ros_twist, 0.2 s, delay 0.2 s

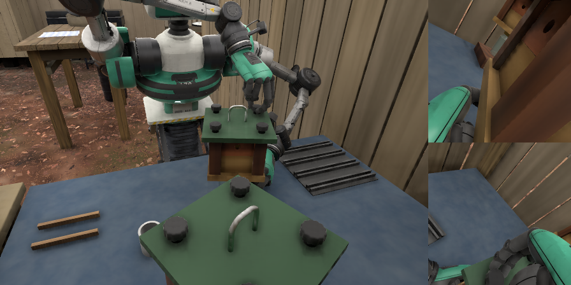R 439 121 254, -1 1 -100, 94 34 0, 18, tips 14 30 124, 23 63 126, 6 62 125, -10 41 57, -22 41 51. L 474 63 58, -1 -95 -30, -100 1 0, 78, tips 15 2 124, 24 -91 126, 6 -91 126, -10 -43 56, -22 -42 51. Base. Camera 994 -168 513, -82 26 -51, 30 95 0

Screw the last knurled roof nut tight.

right_twist: {linear: {x: -0.002, y: 0.000, z: 0.001}, angular: {x: 0.00, y: -0.01, z: -2.00}}
right_gripper: {position: 0.003}
right_thumb: {thumb_x: 0.000, thumb_y: 0.000, thumb_z: 0.000}
right_index: {index_x: 0.000, index_y: 0.000, index_z: 0.000}
right_middle: {middle_x: 0.000, middle_y: 0.000, middle_z: 0.000}
right_ring: {ring_x: 0.000, ring_y: 0.000, ring_z: 0.000}
right_little: {little_x: 0.000, little_y: 0.000, little_z: 0.000}
left_twist: {linear: {x: 0.000, y: 0.000, z: 0.000}, angular: {x: 0.00, y: 0.00, z: 0.00}}
left_gripper: {position: 0.064}
left_thumb: {thumb_x: 0.000, thumb_y: 0.000, thumb_z: 0.000}
left_index: {index_x: 0.000, index_y: 0.000, index_z: 0.000}
left_middle: {middle_x: 0.000, middle_y: 0.000, middle_z: 0.000}
left_ring: {ring_x: 0.000, ring_y: 0.000, ring_z: 0.000}
left_little: {little_x: 0.000, little_y: 0.000, little_z: 0.000}
cmd_vel: {linear: {x: 0.000, y: 0.000}, angular: {z: 0.00}}
